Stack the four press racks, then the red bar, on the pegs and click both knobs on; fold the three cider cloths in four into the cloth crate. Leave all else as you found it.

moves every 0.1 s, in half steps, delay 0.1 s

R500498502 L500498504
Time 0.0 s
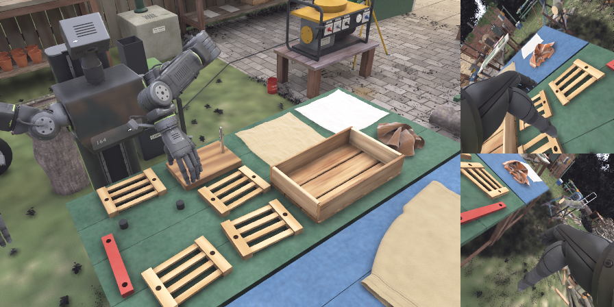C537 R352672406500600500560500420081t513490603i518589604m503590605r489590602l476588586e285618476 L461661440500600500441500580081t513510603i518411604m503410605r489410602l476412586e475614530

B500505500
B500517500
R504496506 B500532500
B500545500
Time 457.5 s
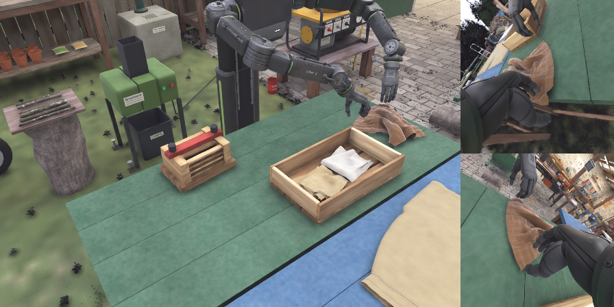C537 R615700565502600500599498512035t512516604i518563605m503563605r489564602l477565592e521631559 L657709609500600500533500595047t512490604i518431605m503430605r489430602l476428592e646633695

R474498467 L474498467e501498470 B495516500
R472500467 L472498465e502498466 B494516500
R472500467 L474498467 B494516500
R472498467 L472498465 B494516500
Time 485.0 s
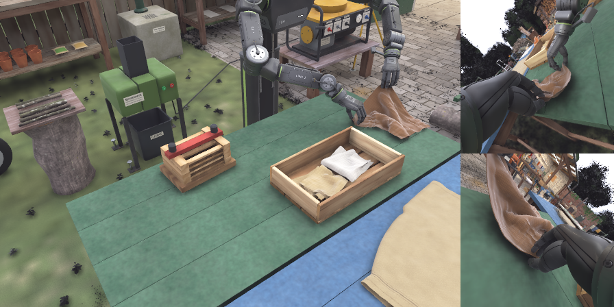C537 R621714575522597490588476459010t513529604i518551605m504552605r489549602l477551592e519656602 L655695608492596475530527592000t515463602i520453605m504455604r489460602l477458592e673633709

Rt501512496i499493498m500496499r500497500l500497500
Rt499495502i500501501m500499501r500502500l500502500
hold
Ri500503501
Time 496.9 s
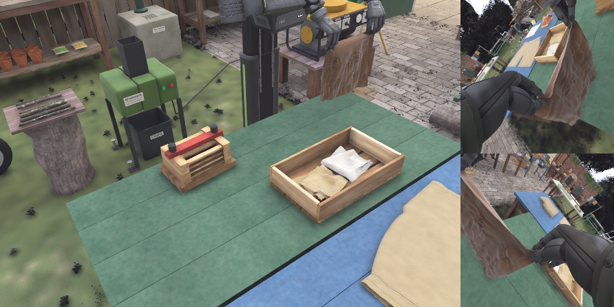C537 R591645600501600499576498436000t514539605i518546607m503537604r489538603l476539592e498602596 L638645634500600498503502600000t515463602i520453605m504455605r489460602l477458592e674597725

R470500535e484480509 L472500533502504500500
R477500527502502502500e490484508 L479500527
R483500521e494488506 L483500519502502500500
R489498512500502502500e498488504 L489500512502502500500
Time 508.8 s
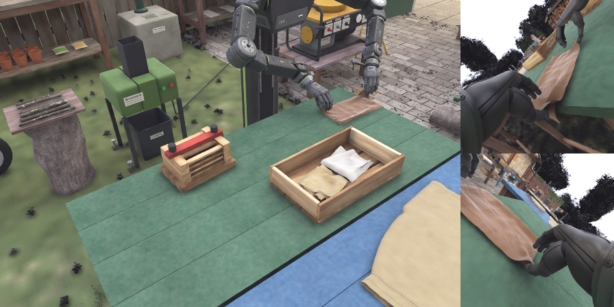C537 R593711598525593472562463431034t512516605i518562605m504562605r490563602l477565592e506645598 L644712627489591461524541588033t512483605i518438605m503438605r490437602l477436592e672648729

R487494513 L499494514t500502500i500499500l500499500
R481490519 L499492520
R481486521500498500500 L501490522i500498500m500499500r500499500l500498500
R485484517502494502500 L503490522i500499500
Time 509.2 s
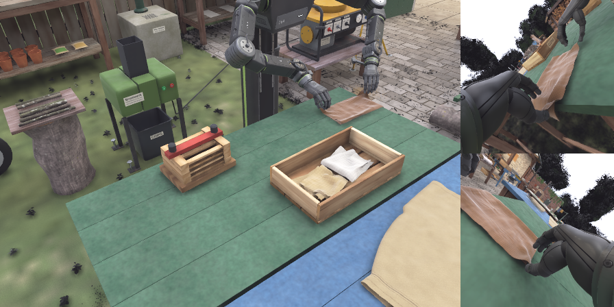C537 R590710601525593472562463431034t512516605i518562605m504562605r490563602l477565592e504645598 L644710630489591460524541588035t512485605i518437606m503437605r490437602l477435592e672647731

R492480510504488506500 L509490520500502500500t501502500i500498500m500498500r500498500l500498500
R496476504508480510500e488460489 L511490517498510500500i500499500
R498472498509474514500 L517488513496518502500i500499500m500498500r500498500
R502468496513470517500 L522488509496524502500t500501500i500499500l500499500
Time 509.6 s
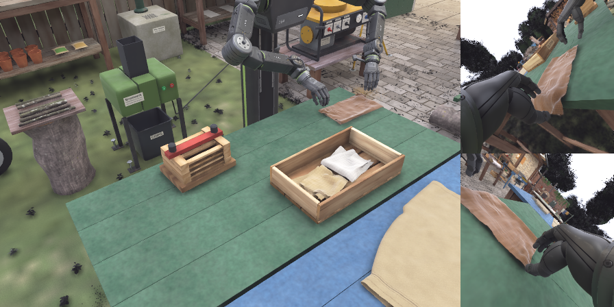C537 R589707602522595478570469436034t512516605i518562605m504562605r490563602l477565592e501639597 L646709632487591460528542586038t513486605i518435606m503435605r489435602l477433592e674642732

R504462494513470519500 L526490507496528502500t500502500i500498500m500498500r500498500l500498500
R506458490513470519500 L530490505496528502500
R509456488513470517500 L532490504496528502500t500502500i500498500r500498500l500498500
R511456486511472515500 L532490500496526502500
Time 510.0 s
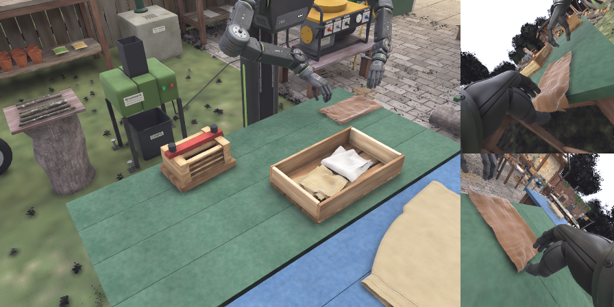C537 R590700600514598489584482448034t512516605i518562605m504563605r490563602l477565592e499629595 L651707633479589460541545579042t513488605i518433605m503433605r489433602l477431592e676633726

R513460485511474513500 L530490499496524502500m500499500
R511468486508480510500e514446493 L524492499498518502500
R509474488506486508500 L518494499498514502500
R504482494504492504500
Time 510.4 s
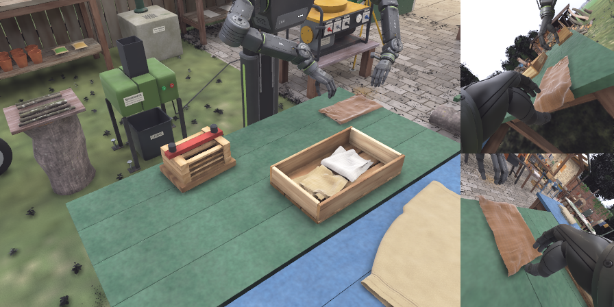C537 R592695598509600495591490459034t512516605i518562605m504563605r490563602l477565592e501620594 L655706633473588461550547573043t513488605i518433605m503432605r489432602l477430592e676630721

hold
L500498500
hold
hold
hold
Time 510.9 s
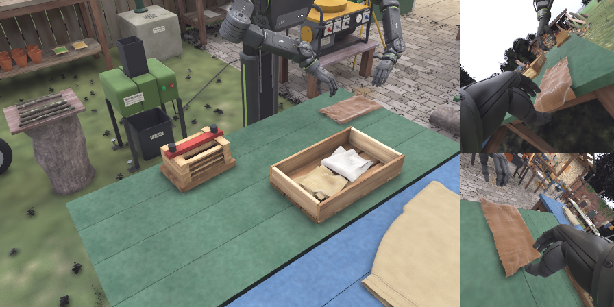C537 R592694598508600497592491461034t512516605i518562605m504563605r490563602l477565592e501618593 L656706633473588461551547572043t513488605i518433605m503432605r489432602l477430592e676630720

hold
L498502498498502502500t500503500i500498500m500498500r500498500l500498500
L496508494494504504500
L495516486492508506500t500506500i500494500m500495500r500495500l500495500
L495522484490510508500t500502500i500497500m500498500r500498500l500498500
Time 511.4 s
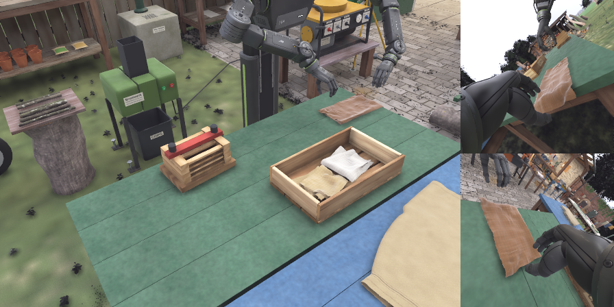C537 R592694598508600497591491461034t512516605i518562605m504563605r490563602l477565592e501618593 L655707631470587460551550570049t513491605i518430606m503430605r489430602l477427592e675632719

L493524480490512510500t500507500i500493500m500493500r500493500l501496499
L491524480488512509500t500503500i500497500m500497500r500497500l500498499
L489524481488512509500t500508500i500492500m501492500r500492500l500494498
L487526483488512509500t500503500i500497500m501497500r500497500l500496499
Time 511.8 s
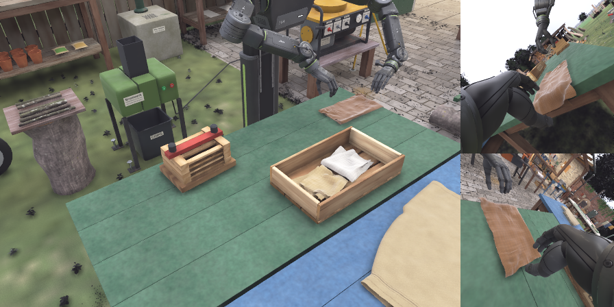C537 R592694598508600497592491461034t512516605i518562605m504563605r490563602l477565592e501618593 L654711628462582457553558562060t513497605i518424606m503424605r489424602l477423591e672640712

L485530483488512509500t500507500i500494500m500493500r500493500l500494498
L485532483490512510500m500496500
L483534483490512508500t500506500i500495500m500494500r500494500l500496498
L481532483492512508500i500497500
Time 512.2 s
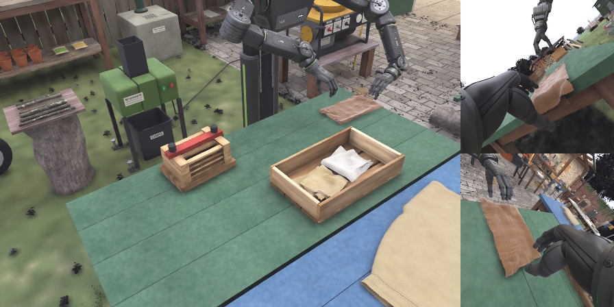C537 R592694598508600497591491461034t512516605i518562605m504563605r490563602l477565592e501618593 L652717624454576455554565554074t512504605i518418606m503418605r489417603l477418589e666649705

L479524483494510506500i500497500m500497500r500497500l500497499
L479514483496508504500t500501500
L479506485496504502500
L479502485
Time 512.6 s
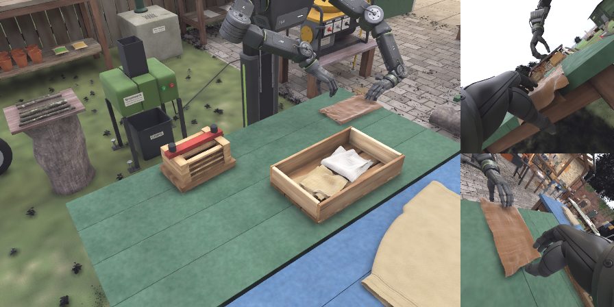C537 R592694598508600497591491461034t512516605i518562605m504563605r490563602l477565592e501618593 L648720621449573455555568549079t512506604i518414605m503415605r489414603l477415587e660655699

L479500485
L479500483
L481500485
L483500487
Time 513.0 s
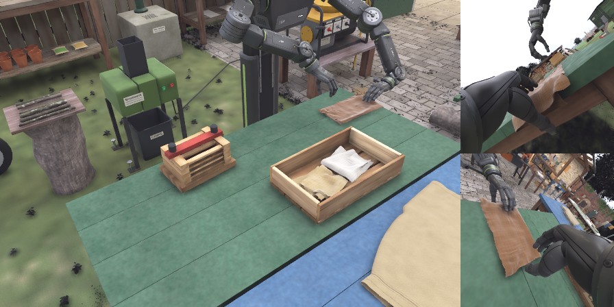C537 R592694598508600497591491461034t512516605i518562605m504563605r490563602l477565592e501618593 L645721618449573454555568548079t512507604i518415605m503415605r489414603l477415587e658656697

L484498491
L488498493
hold
L496498500
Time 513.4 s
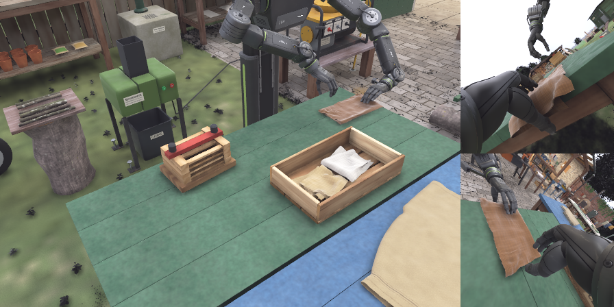C537 R592694598508600497591491461034t512516605i518562605m504563605r490563602l477565592e501618593 L643721616449573454555568548079t512507604i518415605m503415605r489414603l477415587e658656696

hold
hold
hold
L492498498
L484498491t500498500i500501500m500501500r500502500
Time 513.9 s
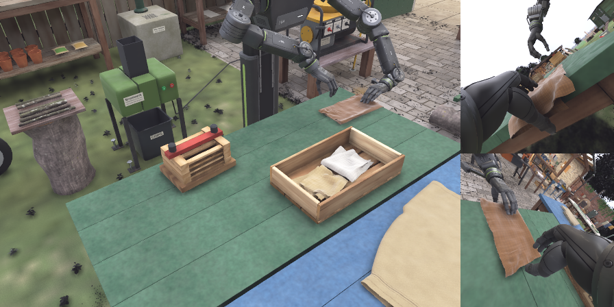C537 R592694598508600497591491461034t512516605i518562605m504563605r490563602l477565592e501618593 L642721616449573454555568548079t512507604i518415605m503415605r489414603l477415587e658656696

L484496491t500497501i499500500r500505500l500504502
L492492498t500489502i500503501m500503500
L504492506t500498500i500503500r500502500l500501500
L509492512t500495501i500503501m500501500r500502500l500502501
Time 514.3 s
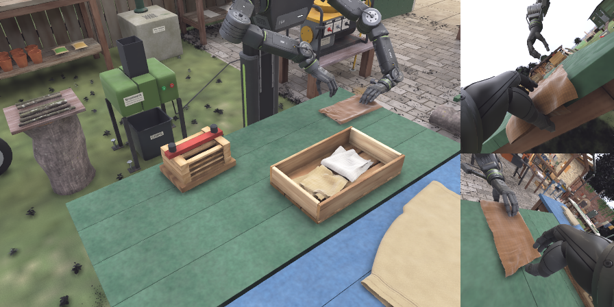C537 R592694598508600497591491461034t512516605i518562605m504563605r490563602l477565592e501618593 L641720615449573454555568548071t512501606i518417606m504417605r489419603l477418589e658655695

L511494513t501487501i500506501m500503500
L513492513t501485501i500506501m500504500r500502500l500502501
L515492513t501479499i500510501m500506500
L515488515t501484499r500502500l500502501
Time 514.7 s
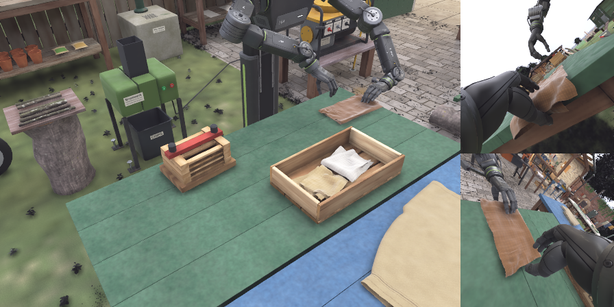C537 R592694598508600497592491461034t512516605i518562605m504563605r490563602l477565592e501618593 L643719617449573454555568548056t513491606i518425607m504421605r489420603l477420590e659655697

L513484517i500505500m500503500r500503500l500502501
L513484517t500499499i500501499m500502500r500505500l500504502
L515484515t500499498i500506498m500510499r500509500l500509502
L513484515t500500498i500506498r500513500l500513501
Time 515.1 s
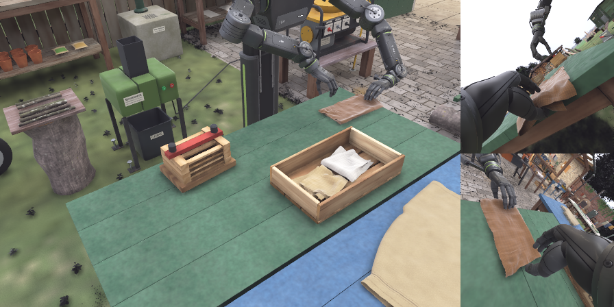C537 R592694598508600497591491461034t512516605i518562605m504563605r490563602l477565592e501618593 L646717619449573454555568548041t513482605i518430607m504426605r489426603l477425592e662652699

L510484510t500497498
L504486508t499499500i500497499m500501500r500501500l500501499
L500490504i500501500m500504501r500503500l500502500
Li500505500r500506500l500505500
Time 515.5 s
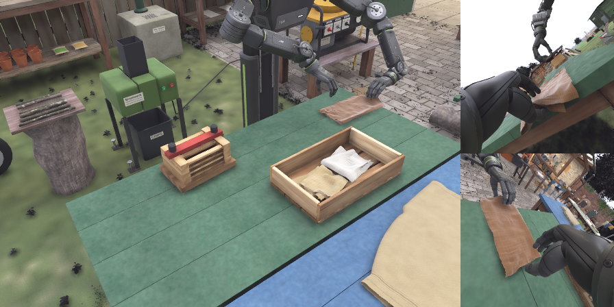C537 R592694598508600497591491461034t512516605i518562605m504563605r490563602l477565592e501618593 L647715620449573454555568548035t513480604i518433605m504433605r489434603l477433592e664651701

Li500505500m500504500r500506500
Li500505500m500505500r500505499
Lt500497500i500502500m500502500r500503499l500503500
Lt501486497i500507499m500504499r500503500
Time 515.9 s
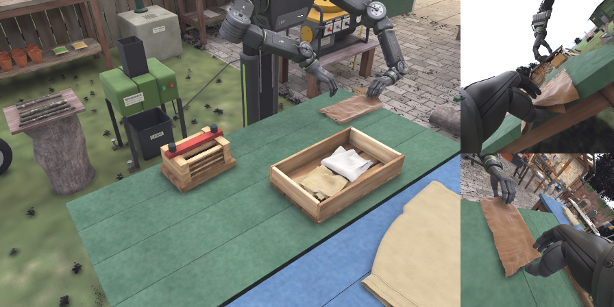C537 R592694598508600497591491461034t512516605i518562605m504563605r490563602l477565592e501618593 L648715620449573454555568548028t512480604i517439605m504439605r489441602l476439592e664651701

Lt500497500i500504500m500504500r500504500l500504500
L498496504t500499500i500504500m500505500
Lt500501502i500503501m500509501r500505500l500505500
L500496504t500499501i500504500m500505500r500505500l500505500
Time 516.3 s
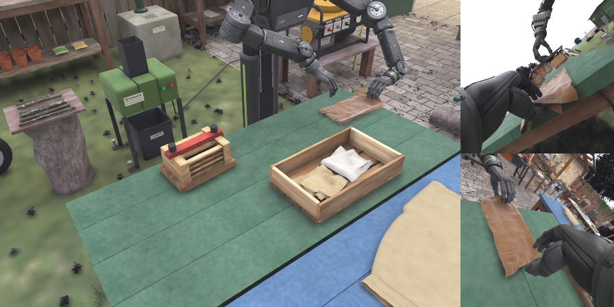C537 R592694598508600497591491461034t512516605i518562605m504563605r490563602l477565592e501618593 L647715621449573454555568548018t513475604i517444605m504444605r489445602l476443592e664650701

L502498504t500497500i500505500m500505500r500505500l501505500
L502498504t500495500i500506500m500506500r500505500l501505500
Lt500495500r500505500l500505500
L500496504i500505500m500506500r500505500l500505500
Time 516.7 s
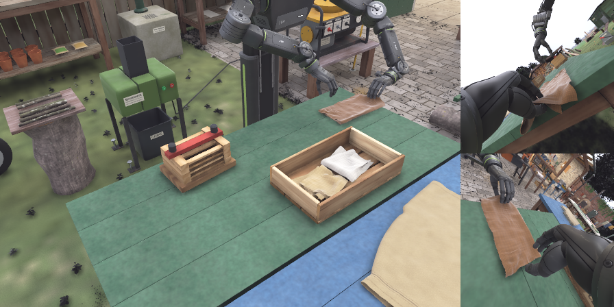C537 R592694598508600497591491461034t512516605i518562605m504563605r490563602l477565592e501618593 L648714621449573454555568548007t513471605i517450606m504451606r489451602l477450592e664650702

Lt500495500i500506500m500506500r500505500l500505500
Lt500495500i500506500m500506500r500505500l500505500
Lt500495500i500506500m500506500r500505500l500505500
Lt500493499i500507498m500507499r500505500l500505500
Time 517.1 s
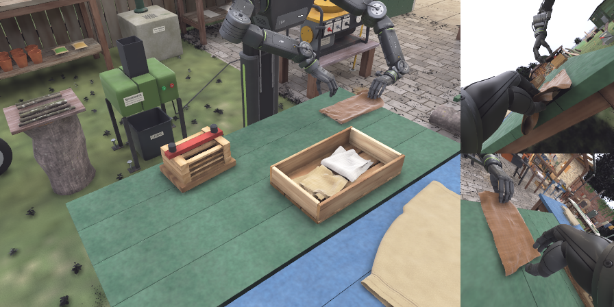C537 R592694598508600497591491461034t512516605i518562605m504563605r490563602l477565592e501618593 L648714621449573454555568548001t513469606i518454606m504457607r489457602l476456592e664650702

Lt500491499i500508498r500505500l500505500
Lt501484495i499508497m500506497
Lt502473490i498513495m501509495
Lt504465483i497518491m501511493
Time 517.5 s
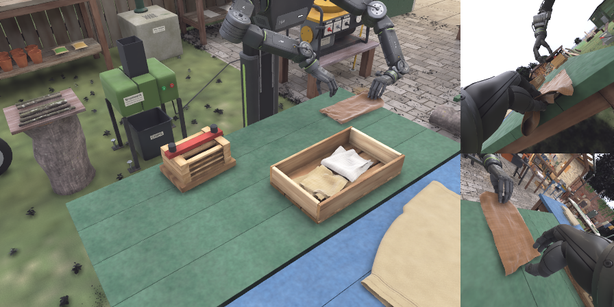C537 R592694598508600497591491461034t512516605i518562605m504563605r490563602l477565592e501618593 L648714621449573454555568548000t512469606i517456606m503458607r489461603l476460592e664650702

Lt504466484
hold
L498494502
L498488502502500498500
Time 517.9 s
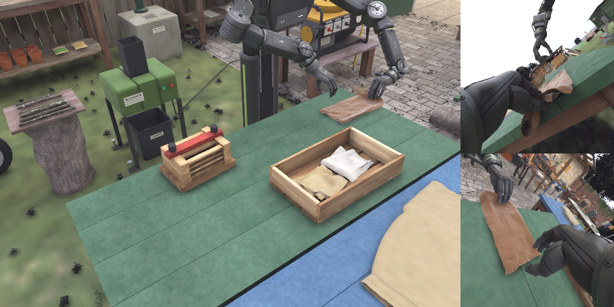C537 R592694598508600497591491461034t512516605i518562605m504563605r490563602l477565592e501618593 L648714621449573454555568548000t514468606i520456606m505458607r489461603l476461592e664650702

L496478500i496519492
L494468500504500496500
L494462498504500496500e516460505
L494458498504500494500
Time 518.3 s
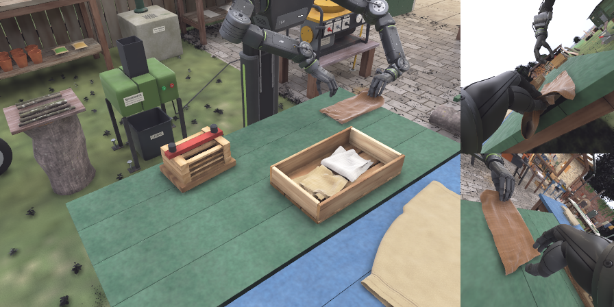C537 R592694598508600497591491461034t512516605i518562605m504563605r490563602l477565592e501618593 L647710621451575456556566550000t513468606i519456606m505458607r489461603l476461592e667645704

L494458498506500494500
R500500502 L492456498508502492500
L490454496508502490500
L490452496509502488500
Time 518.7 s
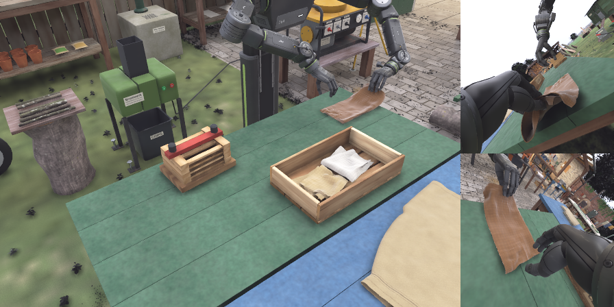C537 R592694598508600497591491461034t512516605i518562605m504563605r490563602l477565592e501618593 L646703620454579459559561552000t513468606i519456606m505458607r489461603l476461592e670637705

L488454495509502488500
L490456496508502490500
L492464496506502492500
L494472496506502494500
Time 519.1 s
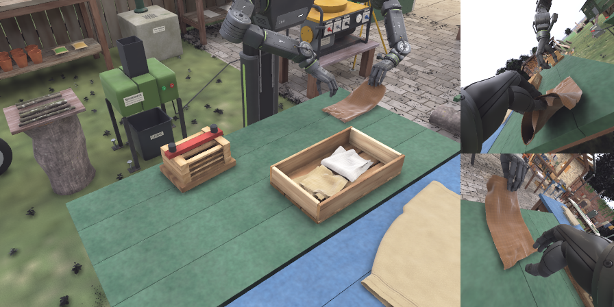C537 R592694598508600497591491461034t512516605i518562605m504563605r490563602l477565592e501618593 L645696619459584464563555555000t513468606i519456606m505458607r489461603l476461592e672629705

L494482498
hold
hold
hold
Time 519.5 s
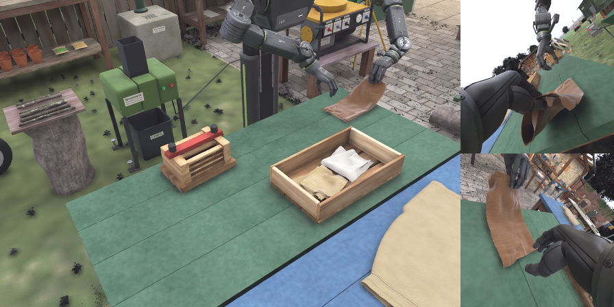C537 R592694598508600497592491461034t512516605i518562605m504563605r490563602l477565592e501618593 L644694619460585465564553555000t513468606i519456606m505458607r489461603l476461592e672627705

R490488496500496500500 L502484504500500498500
R481476487500492502500 L502470504502500496500
R467462476500486504500e461468510 L506452506506502492500
R457454468502484504500e447472515 L506440508508504490500
R452450464502482504500e439478519 L510432510508504490500e504448510
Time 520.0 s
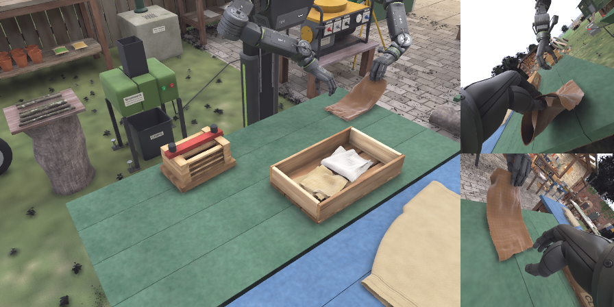C537 R589690595507600497594493466034t512516605i518562605m504563605r490563602l477565592e495614595 L645688619462587467566550556000t513468606i519456606m505458607r489461603l476461592e673620706

R452448462502480504500e437486521 L512428511508504490500e503450516
R452448462502480504500e443494523 L514430511508504490500e505460518
R450452462502480506500e451498522 L515432513508504490500e503462520
R450452460500480504500 L517434513508502490500e501460520
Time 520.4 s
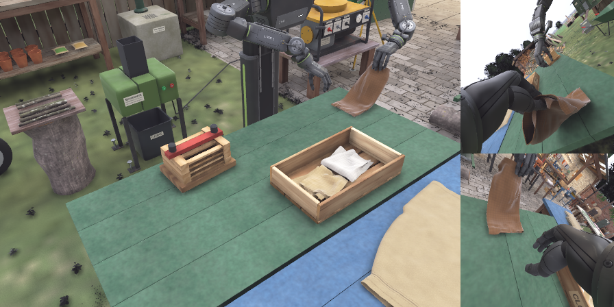C537 R580681588505600499597495476034t512516605i518562605m504563605r490563602l477565592e484612599 L648677621467590473570543557000t513468606i519456606m505458607r489461603l476461592e674612710

R448456459500482504500 L519434515506502490500e499456518
R448456459500484502500 L519434517506502490500e499462516
R446456459500484502500 L521436517506502492500e499468518
R446458459500484502500 L523436519506502492500e499470516
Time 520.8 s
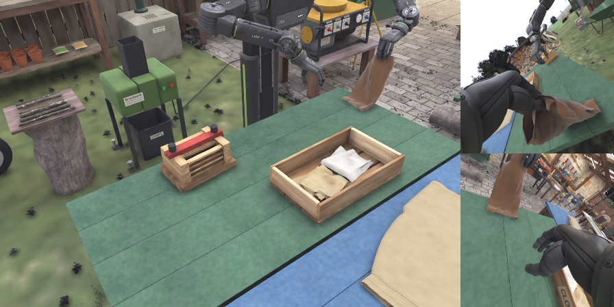C537 R571673580503600499599497486034t512516605i518562605m504563605r490563602l477565592e477612603 L651666623472593477573536558000t513468606i519456606m505458607r489461603l476461592e674605713

R446458457500486502500 L525438521508502492500
R446460455500486502500 L527438523508504490500
R446462455500486504500 L529440523506504490500e497476516
R450468460500486504500 L527444521506502492500e499486514
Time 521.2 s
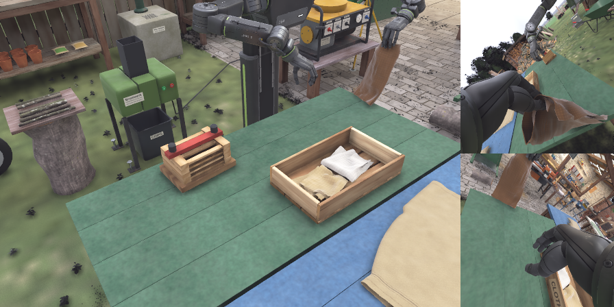C537 R562666572502600500600498495034t512516605i518562605m504563605r490563602l477565592e472612606 L656655627476595482576530558000t513468606i519456606m505458607r489461603l476461592e674599717

R458472466500488502500 L525452519504502494500e497486512
R465478474500492502500 L521464517504502494500
R475482481500494502500 L515472513
R484490489 L508484508
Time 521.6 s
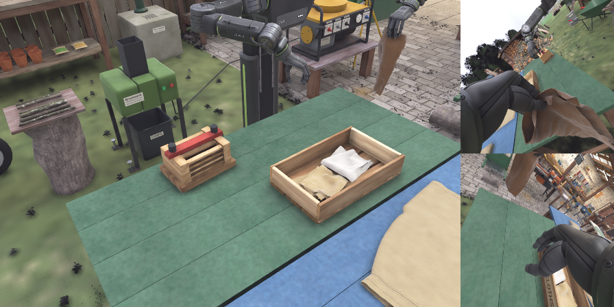C537 R555662566501600500600499502034t512516605i518562605m504563605r490563602l477565592e471613607 L660647630480597484578526558000t513468606i519456606m505458607r489461603l476461592e673596719

R492494496
R498498500
hold
hold
